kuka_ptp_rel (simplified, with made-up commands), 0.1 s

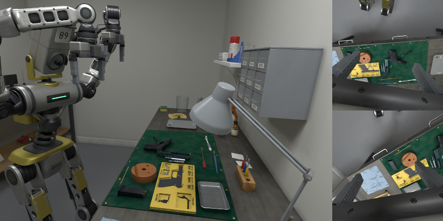R joints 152 15 -122 74 -32 101 -133, 394 -88 1309, 0 0 -100, 0 100 0, 110. L joints -8 146 56 88 -28 114 -133, 282 193 1369, 0 0 -100, 0 100 0, 110. Torso joints 439. Base. Camera 933 -631 1401, -39 88 -27, 91 41 4

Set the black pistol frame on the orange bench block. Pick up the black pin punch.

SET_base({forward -0.1, left 0.0, turn_left 2.69})
